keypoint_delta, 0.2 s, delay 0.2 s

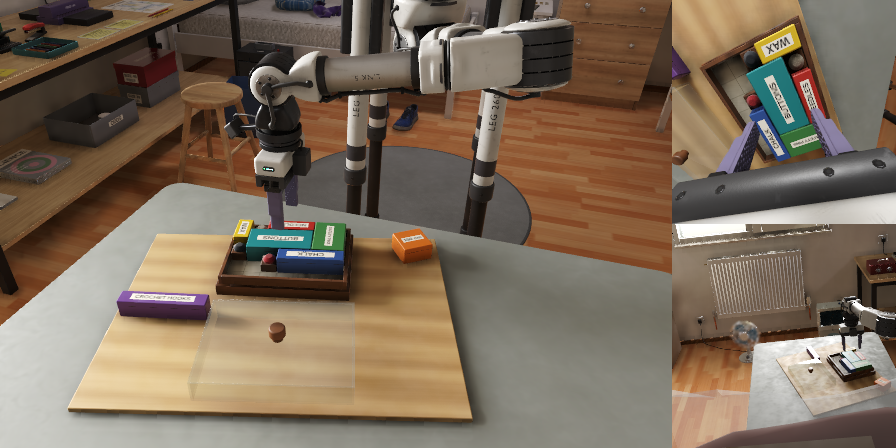R -83 494 773, 2 100 0, 24 0 97, 65. Base. Camera 613, 0 56 83, 100 -1 0

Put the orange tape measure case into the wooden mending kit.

R573507505473501503530501493 B500500500
